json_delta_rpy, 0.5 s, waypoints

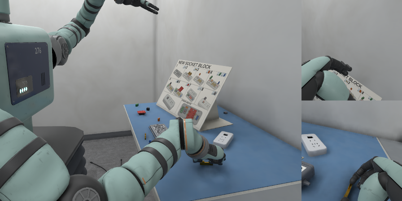R 567 39 9, 5 54 -84, 100 -9 0, 19, tips 13 12 90, 15 51 92, 5 36 63. L 404 356 498, 84 -33 -42, -34 -94 7, 81, tips 13 10 103, 18 -89 104, 3 -89 105. Base. Camera 372 -522 373, 2 96 -28, 100 -3 -1

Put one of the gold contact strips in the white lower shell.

{"right": {"position": {"x": -0.2, "y": -0.1, "z": 9.9}, "grip": 0.05, "thumb": {"thumb_x": -0.5, "thumb_y": 4.0, "thumb_z": -0.2}, "index": {"index_x": 0.8, "index_y": -4.1, "index_z": -2.0}, "middle": {"middle_x": 0.0, "middle_y": 0.1, "middle_z": -4.7}}, "left": {"position": {"x": 0.1, "y": -0.1, "z": 0.0}}}
